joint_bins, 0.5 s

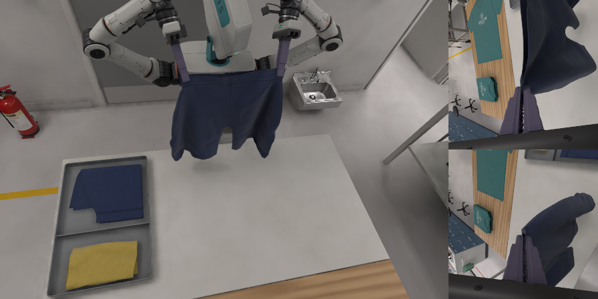R joints 160 47 -83 102 -56 102 -27, 315 -168 559, 63 22 -75, -77 -1 -64, 3. L joints 158 45 -79 102 -58 106 -23, 312 170 558, 63 -16 -76, -77 -2 -64, 3. Torso joints 347. Base. Camera 1019 -243 1194, -53 20 -83, 19 98 11

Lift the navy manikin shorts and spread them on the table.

130 128 129 129 129 129 129 0 130 128 129 129 129 129 129 0 128 118 128 128
